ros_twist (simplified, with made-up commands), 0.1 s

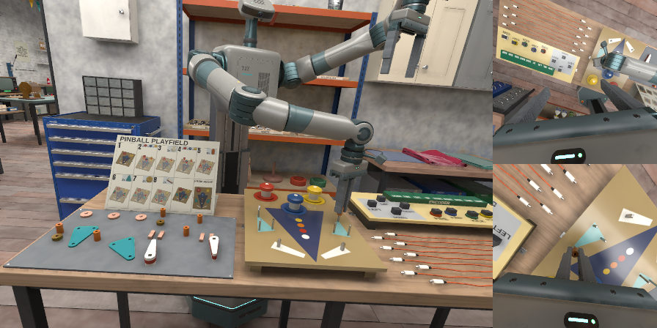R 657 55 89, 0 -1 -100, 8 -100 1, 15. L 631 232 533, 0 0 -100, 0 -100 0, 128. Base. Camera 1130 -598 452, -82 48 -30, 48 87 7

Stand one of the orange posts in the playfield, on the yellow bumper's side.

right_twist: {linear: {x: 0.002, y: -0.001, z: -0.055}, angular: {x: 0.00, y: 0.00, z: 0.00}}
right_gripper: {position: 0.000}
left_twist: {linear: {x: 0.000, y: 0.000, z: 0.000}, angular: {x: 0.00, y: 0.00, z: 0.00}}
left_gripper: {position: 0.128}
cmd_vel: {linear: {x: 0.000, y: 0.000}, angular: {z: 0.00}}
